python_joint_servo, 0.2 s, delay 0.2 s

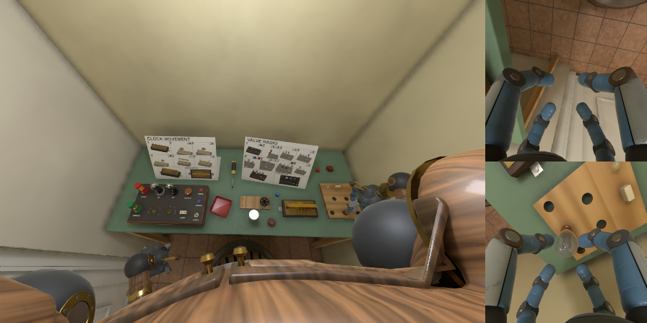R joints -43 -48 74 113 46 -94 71, 248 -658 145, 0 0 -100, -1 -100 0, 60, tips 0 -40 179, 39 0 179, 0 40 178, -40 -1 179. L joints 4 -47 15 129 4 -72 28, 212 390 36, 15 16 -98, -72 -66 -22, 59, tips 0 40 179, 39 0 179, 0 -39 179, -39 0 179. Torso joints 560. Base. Camera 98 -15 991, 53 -10 -84, -19 -98 0
right.servo_j([-0.752, -0.843, 1.283, 1.969, 0.800, -1.637, 1.240])
right.gripper.move(0.060)
right.move_thumb(0.000, -0.040, 0.179)
right.move_index(0.039, 0.000, 0.179)
right.move_middle(0.000, 0.040, 0.178)
right.move_ring(-0.040, -0.001, 0.179)
left.servo_j([0.076, -0.812, 0.256, 2.244, 0.069, -1.264, 0.490])
left.gripper.move(0.059)
left.move_thumb(0.000, 0.040, 0.179)
left.move_index(0.039, 0.000, 0.179)
left.move_middle(0.000, -0.039, 0.179)
left.move_ring(-0.039, 0.000, 0.179)
torso.move(0.560)
base.move(0.000, 0.000, 0.000)

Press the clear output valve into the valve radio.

right.servo_j([-0.743, -0.814, 1.241, 1.909, 0.756, -1.578, 1.215])
right.move_ring(-0.041, -0.001, 0.178)
left.gripper.move(0.060)
left.move_index(0.040, 0.000, 0.179)
left.move_middle(0.000, -0.040, 0.179)
left.move_ring(-0.040, 0.000, 0.179)
